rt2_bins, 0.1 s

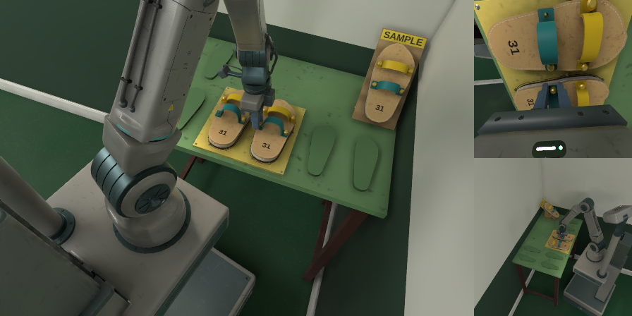R 438 -39 50, 3 -11 -99, 97 22 0, 17. Base. Camera -94 -294 700, 50 29 -82, 55 -84 3

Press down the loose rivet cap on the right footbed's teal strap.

0 128 128 132 128 128 128 194 128 128 128
